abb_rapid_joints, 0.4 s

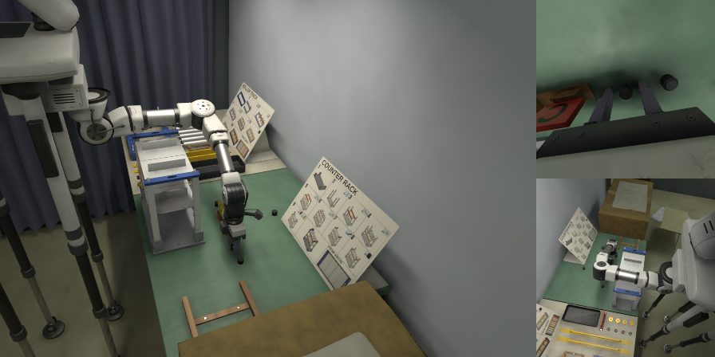R joints -5 91 112 99 92 68 -95, 612 -335 14, 0 0 -100, 2 -100 0, 44. Torso joints 674. Base. Camera 310 -1211 908, 36 76 -55, 92 -39 6
MoveAbsJ [-5.5,91.4,111.5,99.5,92.1,68.4,-95.0], vmax, fine, tool0;
g_MoveTo 44.1;
Set_torso [673.7];
Set_base [0.0,0.0,0.0];

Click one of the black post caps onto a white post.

g_MoveTo 0.0;
